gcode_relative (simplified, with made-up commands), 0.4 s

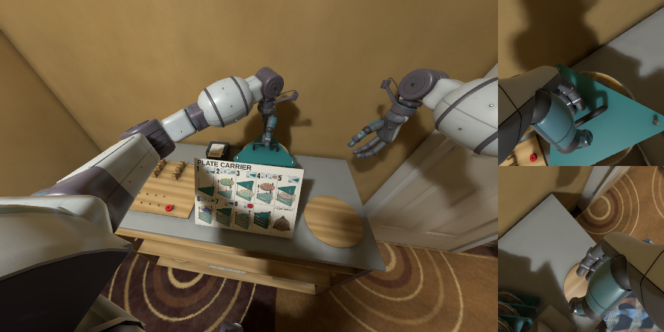R 748 -171 290, -34 63 -70, 30 -63 -71, 44, tips 22 26 153, 30 90 154, 6 90 154. L 710 179 243, -51 -12 -85, -82 -23 52, 41, tips 22 -28 153, 30 -89 154, 6 -90 154. Base. Head 22 46. Camera 120 30 708, 65 26 -72, 37 -93 0

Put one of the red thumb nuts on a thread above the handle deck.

T1 G91 G1 X0.0 Y0.0 Z0.0 A0.0 B0.0 C0.0 S43.9
T2 G91 G1 X1.9 Y0.8 Z6.4 A0.0 B0.0 C0.0 S44.8
